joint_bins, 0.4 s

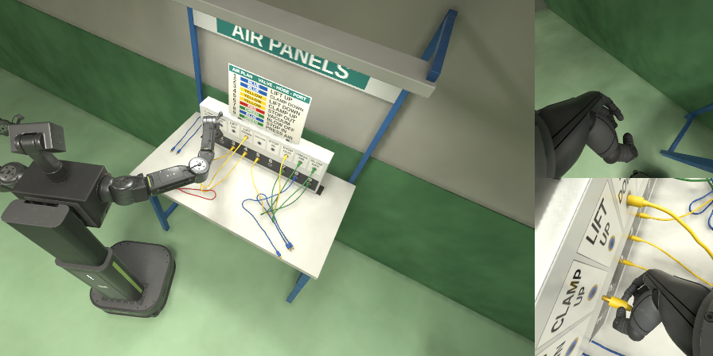R joints 74 60 -69 68 74 -70 141, 649 -452 1005, 71 40 -57, -25 -62 -75, 3, tips 14 28 91, 16 48 92, 6 38 53, -8 35 48, -18 35 43. L joints 106 105 -99 128 85 -69 85, 393 374 1046, 10 -62 -78, -65 -64 42, 14, tips 14 -21 90, 14 -58 91, 5 -37 62, -8 -34 56, -18 -33 50. Torso joints 740. Base. Camera -503 -733 2212, 58 -3 -81, 9 -99 10

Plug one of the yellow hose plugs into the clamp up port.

129 126 128 123 128 128 125 0 128 128 128 128 128 128 128 128 128 128 128 128 128 128 128 128 128 128 128 128 128 128 44 128 128 128 128 128 128 128 128 128 128 128 128 128 128 128 128 128 128 128
